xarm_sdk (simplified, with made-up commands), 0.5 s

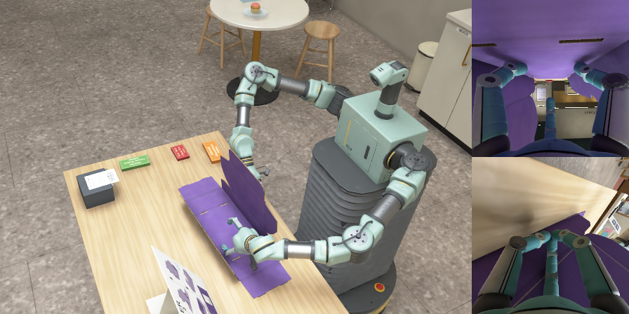R 511 -28 858, 9 73 -68, 29 63 72, 1, tips 0 -9 147, 9 5 148, -4 6 147. L 633 49 835, 3 -79 -61, 86 33 -38, 82, tips 0 50 146, 42 -25 147, -42 -24 146. Base. Camera 1122 950 2127, -35 -66 -67, -90 44 4
right.set_servo_cartesian([511.1, -28.1, 858.3, 133.2, -8.6, 164.7])
right.set_gripper_position(8)
right.move_thumb(0.0, -8.8, 146.8)
right.move_index(9.3, 4.8, 147.8)
right.move_middle(-3.6, 5.6, 146.9)
left.set_servo_cartesian([632.9, 48.6, 835.3, -148.1, 43.6, 134.4])
left.set_gripper_position(491)
left.move_thumb(0.0, 50.1, 146.4)
left.move_index(42.2, -25.0, 146.6)
left.move_middle(-41.7, -23.8, 146.2)
base.move(0.0, 0.0, 0.0)

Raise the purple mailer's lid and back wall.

right.set_servo_cartesian([511.6, -28.0, 858.4, 133.2, -8.6, 164.7])
right.set_gripper_position(27)
right.move_thumb(0.0, -7.4, 146.2)
right.move_index(6.8, 3.9, 146.3)
right.move_middle(-13.7, -1.1, 145.9)
left.set_servo_cartesian([633.5, 48.9, 832.7, -147.8, 43.4, 134.6])
left.set_gripper_position(548)
left.move_thumb(0.0, 58.8, 146.5)
left.move_index(47.1, -24.9, 146.6)
left.move_middle(-42.1, -23.9, 146.2)
